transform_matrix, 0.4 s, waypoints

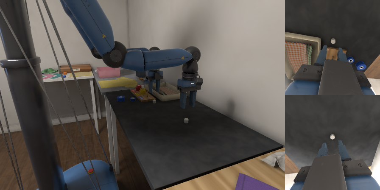R 563 -253 863, 0 0 -100, 100 0 0, 38. L 524 46 852, 0 0 -100, -100 0 0, 37. Base. Camera 135 -847 1151, 31 89 -32, 94 -33 -1
right matrix: 0.002 1.000 0.005 0.563 1.000 -0.002 0.002 -0.253 0.002 0.005 -1.000 0.863; gripper: 0.038
left matrix: 0.005 -1.000 0.002 0.524 -1.000 -0.005 0.003 0.046 -0.003 -0.003 -1.000 0.852; gripper: 0.037
base: 0.000 0.000 0.000

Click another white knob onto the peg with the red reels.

left matrix: 0.005 -1.000 0.004 0.523 -1.000 -0.005 0.001 0.040 -0.001 -0.004 -1.000 0.786
